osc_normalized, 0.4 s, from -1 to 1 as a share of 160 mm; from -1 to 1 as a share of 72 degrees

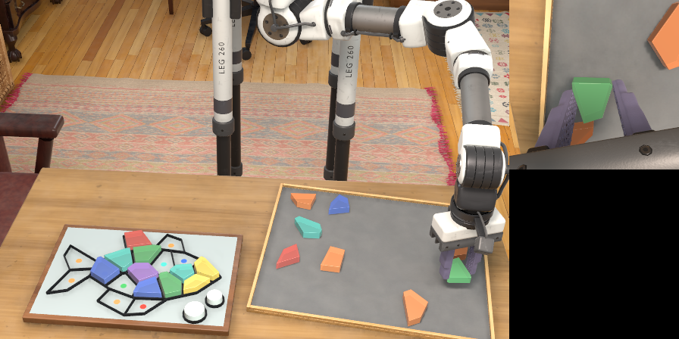R 757 323 54, 0 1 -100, 29 -96 -1, 40. Base. Camera 1680 18 946, -80 -5 -60, -6 100 0

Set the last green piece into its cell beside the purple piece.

[0.026, -0.452, 0.139, 0.000, 0.009, -0.215, 0.46, 0.000, 0.000, 0.000]
